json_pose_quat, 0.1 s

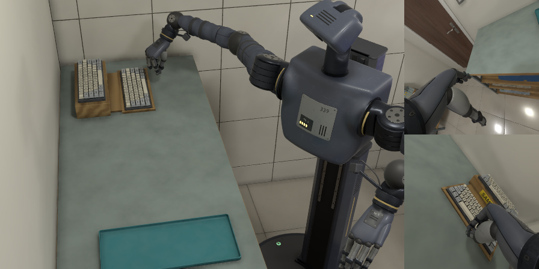R 22 -805 69, 1 0 -100, 98 -19 0, 0, tips 14 39 124, 17 51 125, 6 43 73, -9 40 64, -22 39 58. L 460 350 223, 0 0 -100, -100 0 0, 96, tips 15 12 123, 21 -106 124, 4 -106 125, -13 -107 122, -28 -104 102. Base. Camera 1396 694 1284, -59 -54 -61, -68 74 1
{"right": {"position": [0.022, -0.805, 0.069], "rotation": [0.001, 0.771, 0.636, 0.003], "gripper": 0.000, "thumb": [0.014, 0.039, 0.124], "index": [0.017, 0.051, 0.125], "middle": [0.006, 0.043, 0.073], "ring": [-0.009, 0.040, 0.064], "little": [-0.022, 0.039, 0.058]}, "left": {"position": [0.460, 0.350, 0.223], "rotation": [0.000, 0.707, -0.707, 0.000], "gripper": 0.096, "thumb": [0.015, 0.012, 0.123], "index": [0.021, -0.106, 0.124], "middle": [0.004, -0.106, 0.125], "ring": [-0.013, -0.107, 0.122], "little": [-0.028, -0.104, 0.102]}, "base": [0.000, 0.000, 0.000]}

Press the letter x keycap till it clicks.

{"right": {"position": [0.034, -0.803, 0.067], "rotation": [-0.004, 0.785, 0.619, -0.001], "thumb": [0.015, 0.041, 0.124], "index": [0.017, 0.049, 0.125], "middle": [0.006, 0.043, 0.072], "ring": [-0.010, 0.040, 0.064], "little": [-0.021, 0.039, 0.058]}}
